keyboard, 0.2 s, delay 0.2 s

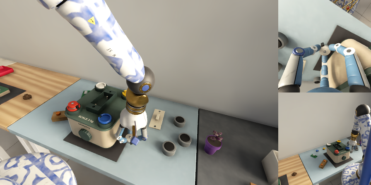R -14 430 332, -10 99 6, -89 -12 45, 27, tips 0 -21 146, 19 11 146, -19 11 146. Base. Camera 495, 3 57 82, 100 -5 0

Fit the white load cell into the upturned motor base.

> a4 r41 w6 q2 x15
